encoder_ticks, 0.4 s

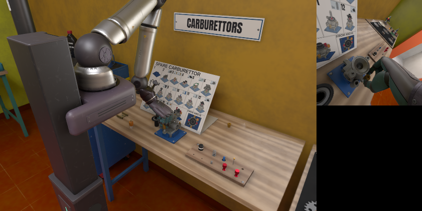R joints -4 65 7 128 70 -46 17, 342 -54 78, 0 0 -100, 26 -97 0, 5, tips 16 31 124, 16 58 126, 7 45 63, -10 43 56, -22 42 50. Torso joints 913. Base. Camera -316 -592 657, 66 58 -48, 65 -76 -2
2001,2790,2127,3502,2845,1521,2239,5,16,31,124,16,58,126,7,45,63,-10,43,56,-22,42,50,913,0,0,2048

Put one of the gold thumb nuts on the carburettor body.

2004,2812,2128,3489,2833,1515,2250,0,17,43,121,18,47,122,7,45,63,-10,43,56,-22,42,51,913,0,0,2048
